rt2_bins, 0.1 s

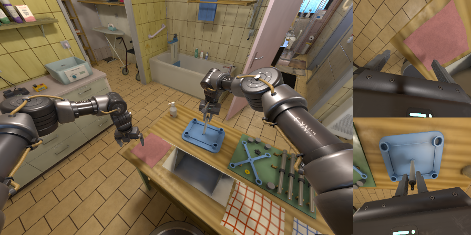R 679 -216 163, 1 -1 -100, 39 92 -1, 21. L 562 227 107, 0 0 -100, 0 -100 0, 110. Base. Camera 131 -5 732, 71 -3 -70, -5 -100 0

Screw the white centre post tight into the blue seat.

0 128 128 128 128 129 169 206 128 128 128 128 128 128 0 128 128 128
